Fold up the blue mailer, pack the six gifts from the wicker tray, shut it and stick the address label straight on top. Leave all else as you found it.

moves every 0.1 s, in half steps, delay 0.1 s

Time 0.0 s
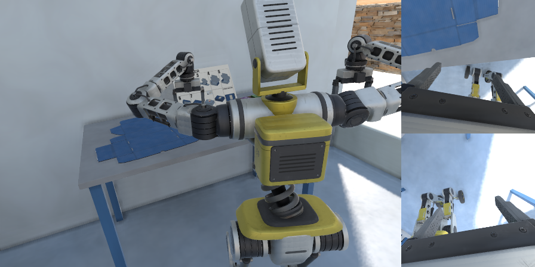C525 R641588485500600500600500504110e682557431 L480594521500600500600500504110e438569471

hold
R500496500 L500496500
R500484500e500484500 L500484500e500484500
R500470500e500470500 L500468500e500468500
R500456500e498456500 L500456500e500458500
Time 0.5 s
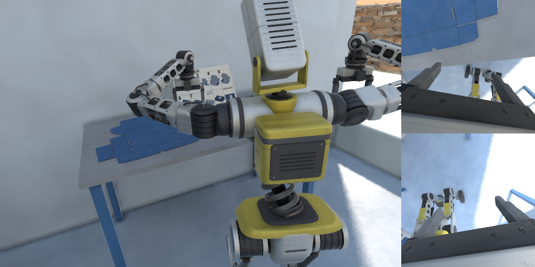C525 R641584485500600500600500504110e682553431 L480589521500600500600500504110e438565471

R500452500e498450498 L500454500e502460502
R500454500e498452498 L500454500e502458502
R500458500e500458500 L500458500e500458500
R500458500e500458500 L500458500e500458500
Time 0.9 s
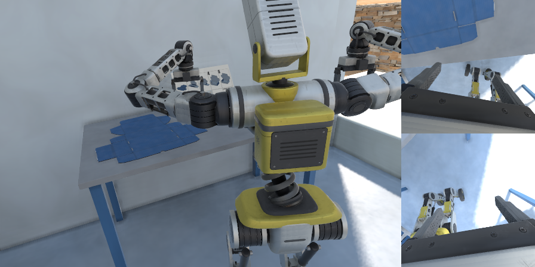C525 R641575485500600500600500504110e681543430 L480580521500600500600500504110e439556471

R500460500e500460500 L500460500e500458500
R500460500e500460500 L500460500e500460500
R500462500e500462502 L500462500e500462500
R500462500e500460500 L500462500e500460500
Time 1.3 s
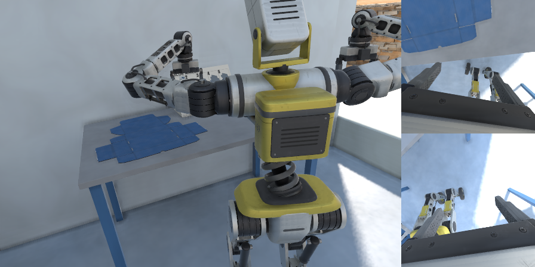C525 R641566485500600500600500504110e681534430 L480571521500600500600500504110e439547471

R500464500e502464502 L500466500e498462498
R500474500e504476504 L500474500e498466498
R500490500e502490504 L500488500
Re500498502
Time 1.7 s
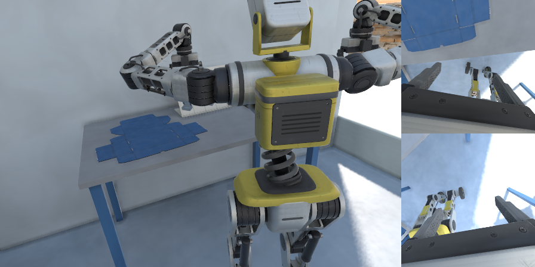C525 R641560485500600500600500504110e682529431 L480566521500600500600500504110e438541471

hold
hold
R500498500
hold
B500500505
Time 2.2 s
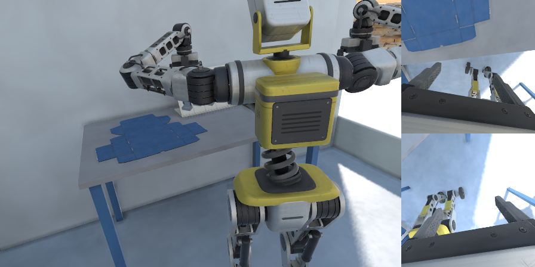C525 R641560485500600500600500504110e682529431 L480566521500600500600500504110e438541471

B500500513
B500500523
L498500500 B500500532
B500500541
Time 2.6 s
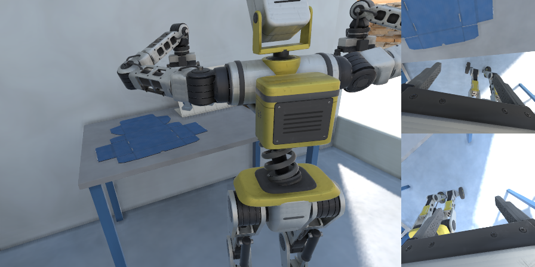C525 R636560491500600500600500510110e680529439 L474566516500600500599500510110e435541463

R498500502 B500500549
B500500556
L498500498 B500500562
B500500568
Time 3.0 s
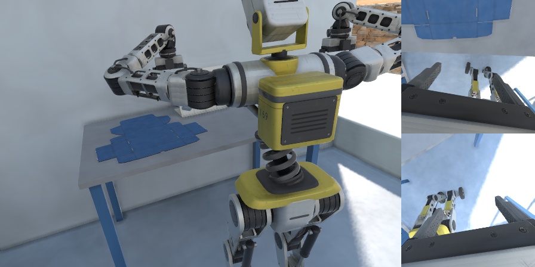C525 R625560502500600500597500524110e675528459 L460566504500600500597500524110e429541443

B500500573
B500500577
B500500580
B500500581
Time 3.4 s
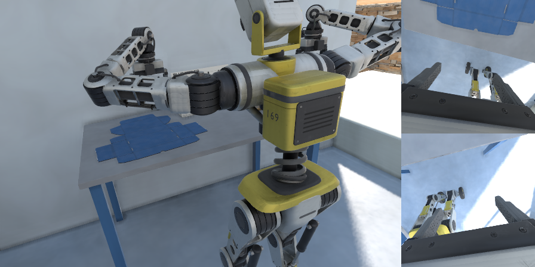C525 R601560517500600500588500548110e662528486 L441566477500600500588500548110e426541413

B500500581
B500500581
B500500579
B500500576
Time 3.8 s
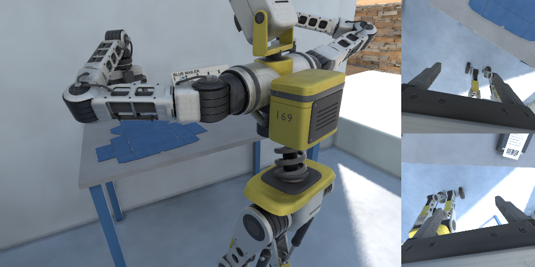C525 R575560525500600500574500567110e641528510 L429566448500600500574500568110e430541382

B500500572
L500500500 B500500567
B500500561
B500500554
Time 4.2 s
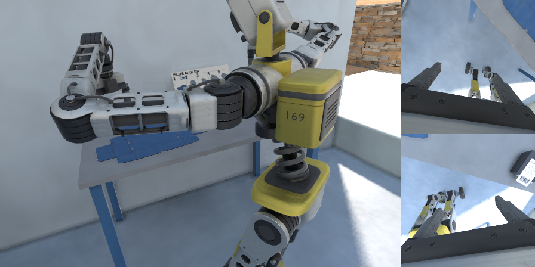C525 R552560527500600500559500581110e620528526 L425566422500600500558500581110e439541358

B500500546
L500500502 B500500538
B500500529
R502500500 B500500520
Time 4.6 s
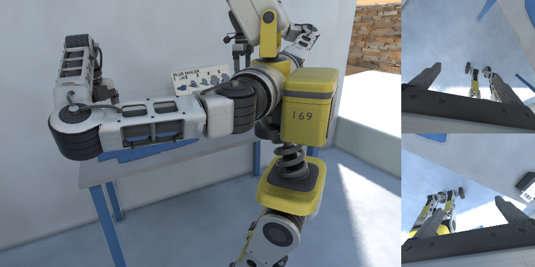C525 R539560526500600500548500587110e607528533 L425566407500600500548500588110e447541345

B500500511
L502500502 B503500506
B513500511
L498500502 B527501524
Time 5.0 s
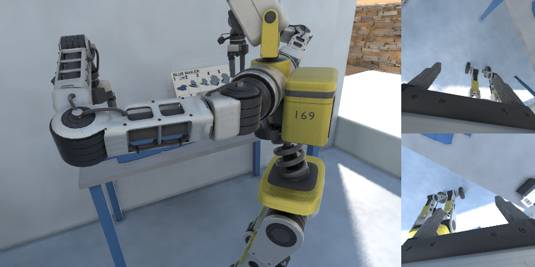C525 R536560526500600500546500589110e601529535 L425566404500600500546500589110e448541343

B541501537
L494504499 B551502546
B558503551
R498500500 B561503554
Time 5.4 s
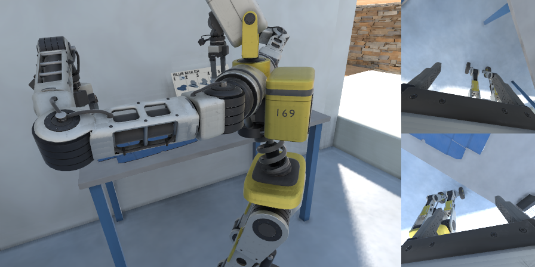C525 R501560532500600500534500594110e566529549 L408566396500600500534500594110e439541338

L498500498 B561503555
B556503552
B549502544
B538501535
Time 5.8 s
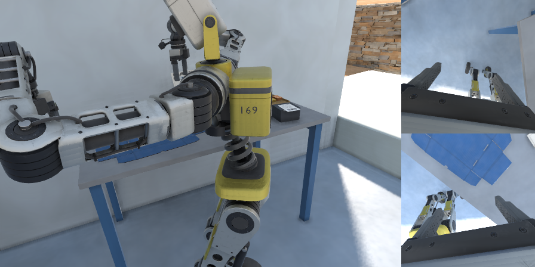C525 R464561532500600500520500598110e523528559 L391566384500600500520500598110e430541331

B526501524
R504498500 L504498502 B512501511
R506498501 B503500498
L504498502 B502500487
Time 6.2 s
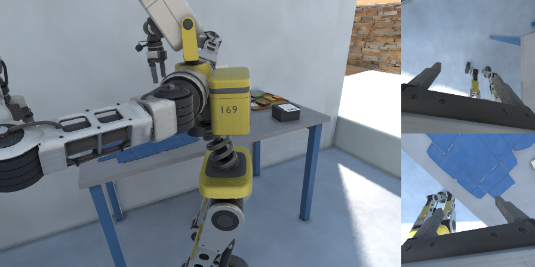C525 R449560531501600500515500599110e511529561 L384566379500600500514500599110e427541329

B506499477
L496502502 B510499467
L496502502 B514499458
R502500500 B516500450
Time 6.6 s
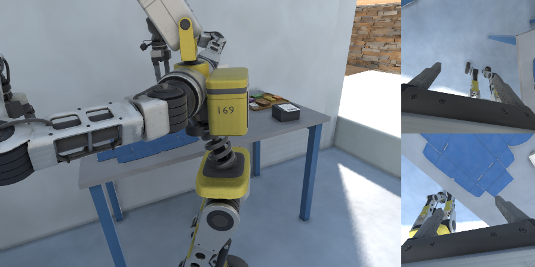C525 R454560535500600500522500597110e519529560 L378566389500600500522500598110e414541338

B518500442
B520499435
R502500502 L500500502 B522498429
B523498425
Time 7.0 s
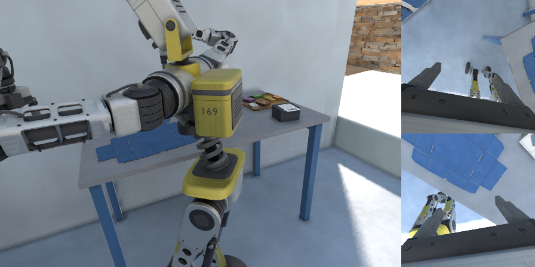C525 R468560545500600500542500591110e535530557 L363566419500600500542500591110e389541358

B524498422
B525499420
B525499420
B524498421
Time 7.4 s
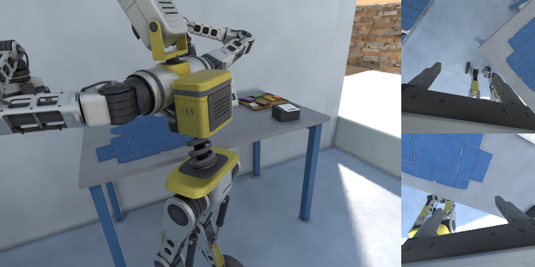C525 R483560552500600500560500580110e553530548 L354566451500600500560500580110e364541391

B523498423
B522498426
B521499431
B519499438
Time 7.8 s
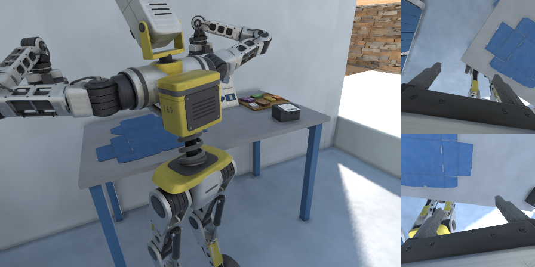C525 R502560556500600500577500564110e569530537 L352566487500600500577500564110e349541425

B517499445
B514499453
B512500462
L500500498 B509500471
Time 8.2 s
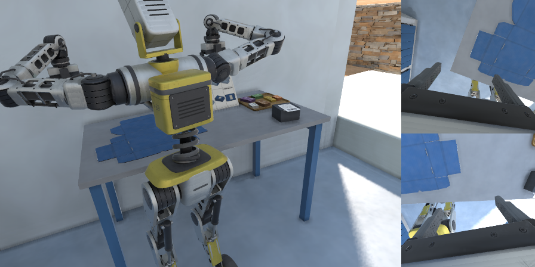C525 R516560556500600500587500550110e577530527 L357566513500600500587500550110e343541449

R498500500 B506500481
R498500500 L500500498 B502500491
L498498496
hold
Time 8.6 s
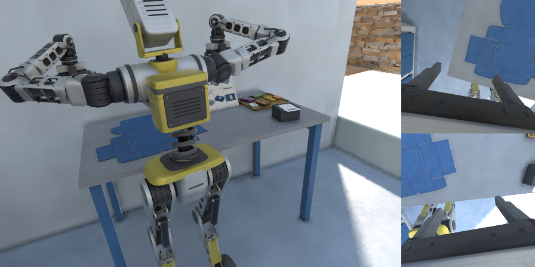C525 R518560556500600500588500547110e579529525 L358566519500600500588500547110e342541454

L500500500
hold
hold
hold
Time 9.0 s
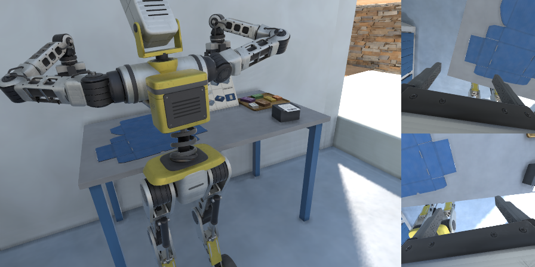C525 R518560556500600500588500547110e579529525 L358566518500600500588500547110e342541454

hold
L504502502500500498500
L510504505502498496500
L517506510505494492500
L527510514505492486500e500502500
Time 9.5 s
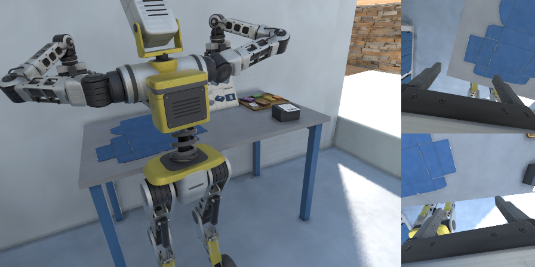C525 R518560556500600500588500547110e579529525 L359567519502600501588498548110e342541454

L536512519506492482500e500500500
L546512524506488478500e501498506
L556512527506484472500e501500506
L562512527505480468500e500506502
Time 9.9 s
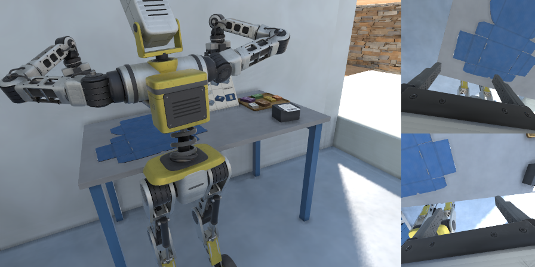C525 R518560556500600500588500547110e579529525 L370569524519598507581481556110e342541455

L570510530505476464500e501506506
L578504531502472458500e501504506
L583498533498468452500e501504506
L585492536495464447500e500508502
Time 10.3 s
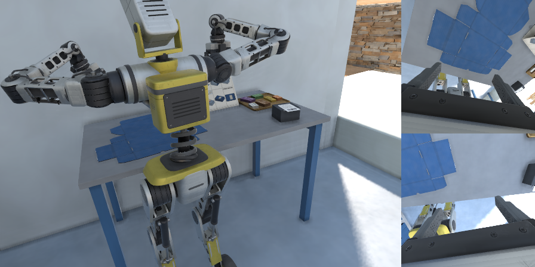C525 R518560556500600500588500547110e579529525 L384571530541590513562462568110e343542456

L585486536489460443500e502506504
L583478537483454438500e501506506
L579470543478450434500e502508502
L570466548470448429500e503510506
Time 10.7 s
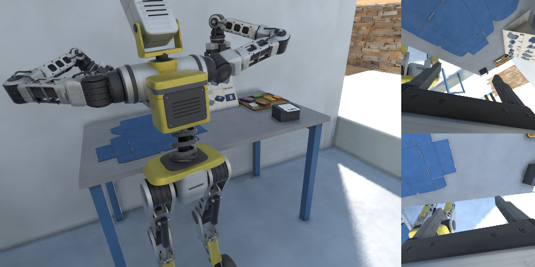C525 R518560556500600500588500547110e579529525 L402567538570567523518452586110e343544458

L556462553462444426500e499512506
L539462560454442424500e499510506
L522468566449440421500e501508508
L504480573443436419500e501510506
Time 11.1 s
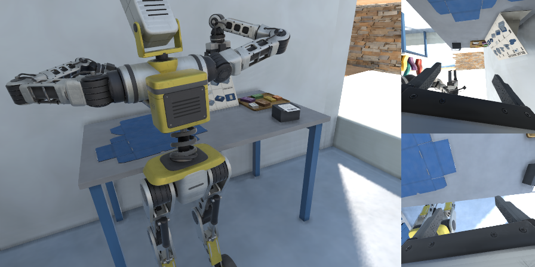C525 R518560556500600500588500547110e579529525 L413558552584530545455494589110e343546459

L483494575437434416500e501510506
L465512575433434416500e501510506
L450534572429434416500
L434550565428430409500
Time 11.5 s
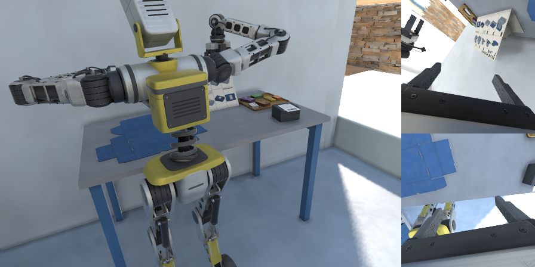C525 R518560556500600500588500547110e579529525 L407561568567511573440566545110e344548461

L425556550428430403500
L427558532430434402500
L430568516434438402500
L440584499434440406500e501536488
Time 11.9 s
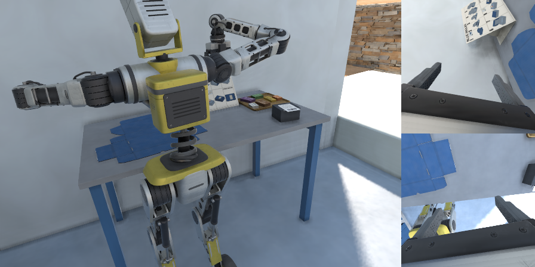C525 R518560556500600500588500547110e579529525 L394571576538517591489598487110e344553460

L451598482434442410500e501536486
L462602471431442416500e503528492
L467594469432440424500e504518502
L470574473437438436500e506502521
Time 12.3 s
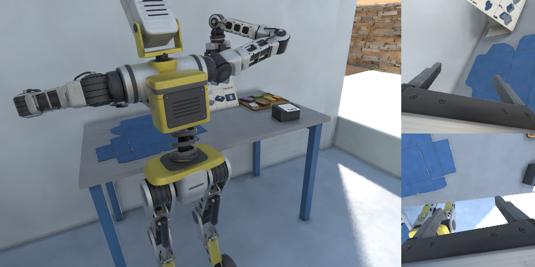C525 R518560556500600500588500547110e579529525 L383592571517545587561564454110e344559458

L474556476444438451500
L478542472449442461500
L485534467451444466500
L489528461454446470500e508486529
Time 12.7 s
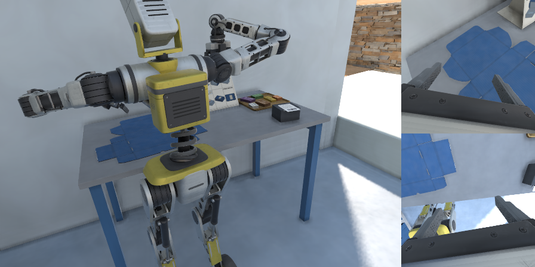C525 R518560556500600500588500547110e579529525 L378604565504574567595519474110e346559464

L494522457458450476500
L498516456460452480500
L502510456463456485500
L504506456467462487500
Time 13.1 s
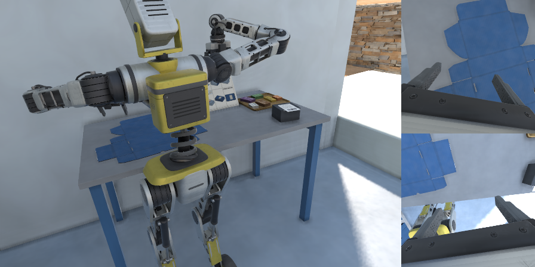C525 R518560556500600500588500547110e579529525 L377608556498591541600498509110e347556469

L504502458471466491500
L505498462472470494500
L507496468476474496500
L504496472480480496500
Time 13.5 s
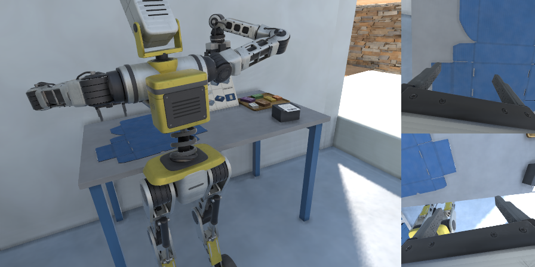C525 R518560556500600500588500547110e579529525 L378608547496598518593497536110e349555472

L504496478484484497500
L501496484488488499500
L501496490492492499500
L501498494
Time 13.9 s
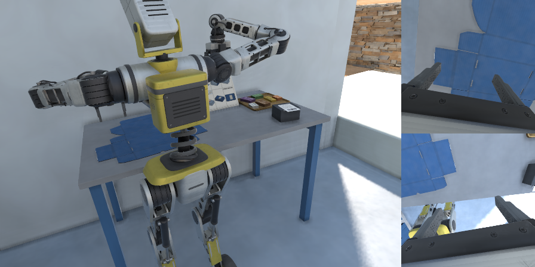C525 R518560556500600500588500547110e579529525 L379607543496600509590500544110e349554474

hold
hold
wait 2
R496502500498502502500
R492504497497504506500
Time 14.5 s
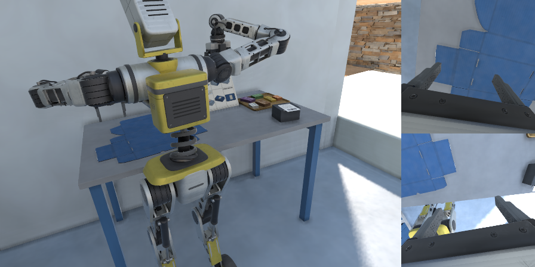C525 R518560556500600499589501547110e578529525 L379607542496600508589500545110e349554473

R484504495495508510500
R478506494493512511500
R471508491489516515500e500502502
R465510489484520519500e500506502
